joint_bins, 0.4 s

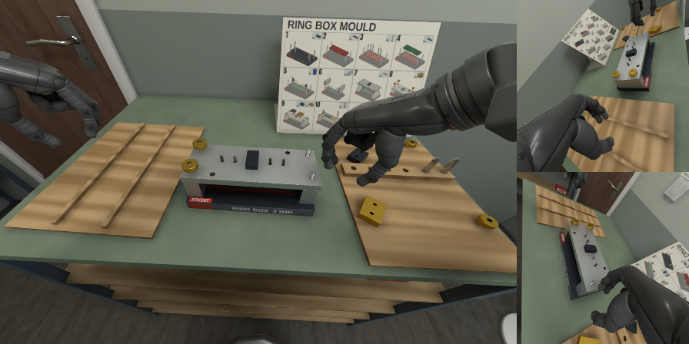R joints 146 63 -94 126 105 -72 30, 425 -172 125, 1 0 -100, 80 60 1, 40, tips 15 19 124, 24 74 126, 6 75 125, -10 41 66, -21 39 60. L joints 127 65 -77 97 114 -84 -15, 506 280 151, 1 -1 -100, -60 80 -1, 34, tips 15 -23 124, 24 -71 125, 6 -71 125, -10 -40 66, -22 -39 60. Torso joints 112. Base. Head -4 30. Camera 226 -7 337, 68 -7 -73, -7 -100 2

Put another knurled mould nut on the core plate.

121 187 138 124 141 103 69 106 128 128 128 128 128 128 128 128 128 128 128 128 128 128 128 128 128 128 128 128 128 128 89 128 128 128 128 128 128 128 128 128 128 128 128 128 128 128 128 128 128 128 128 128
